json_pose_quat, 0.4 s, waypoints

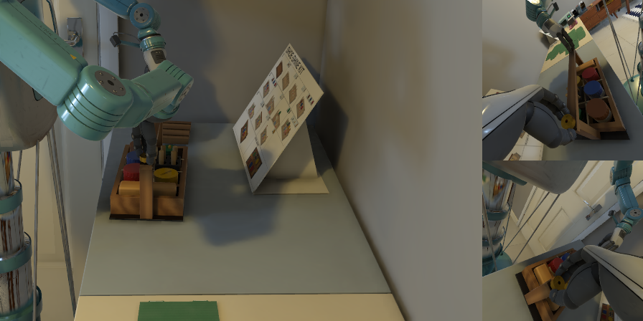R 329 13 159, 0 0 -100, -35 94 0, 26, tips 15 26 124, 24 67 125, 5 67 125. L 345 327 160, -1 2 -100, -47 88 2, 27, tips 15 -25 124, 24 -68 125, 7 -68 125. Base. Camera 389 -1411 800, 9 91 -41, 100 -8 5
{"right": {"position": [0.329, 0.013, 0.159], "rotation": [0.000, 0.180, -0.984, 0.000], "gripper": 0.026, "thumb": [0.015, 0.026, 0.124], "index": [0.024, 0.067, 0.125], "middle": [0.005, 0.067, 0.125]}, "left": {"position": [0.345, 0.327, 0.160], "rotation": [0.003, 0.243, -0.970, -0.010], "gripper": 0.027, "thumb": [0.015, -0.025, 0.124], "index": [0.024, -0.068, 0.125], "middle": [0.007, -0.068, 0.125]}, "base": [0.000, 0.000, 0.000]}

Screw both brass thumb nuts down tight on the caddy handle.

{"right": {"position": [0.329, 0.014, 0.159], "rotation": [0.000, 0.423, -0.906, -0.001], "thumb": [0.015, 0.026, 0.125], "middle": [0.006, 0.068, 0.125]}, "left": {"position": [0.344, 0.324, 0.159], "rotation": [0.001, 0.513, -0.858, -0.004], "gripper": 0.028}}
